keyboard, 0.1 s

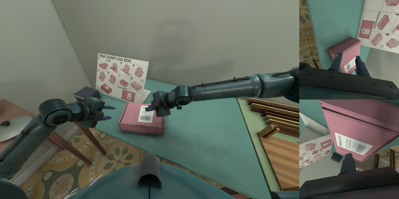R -8 386 351, -64 71 30, 16 50 -85, 0. L -189 367 312, 38 71 59, 37 -70 60, 40. Base. Head 0 42. Camera 510, 0 67 74, 100 0 0

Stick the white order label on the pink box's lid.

R> f7 s5
